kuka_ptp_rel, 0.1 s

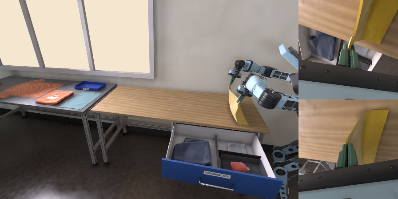R joints 114 41 -67 78 92 -88 104, 632 -232 390, 18 34 -92, -90 -33 -30, 3. L joints 131 37 -90 112 85 -94 1, 512 162 387, 29 10 -95, -91 -28 -30, 3. Torso joints 385. Base. Camera 455 1591 1031, 49 -76 -44, -85 -53 -3

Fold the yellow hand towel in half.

R: PTP_REL {A1 -0.31, A2 -1.23, A3 -0.08, A4 -1.91, A5 -0.66, A6 0.93, A7 -1.08}
R: GRIP(1.1)
L: PTP_REL {A1 -0.62, A2 -0.03, A3 -0.43, A4 -1.10, A5 -1.35, A6 0.74, A7 -1.02}
L: GRIP(0.0)
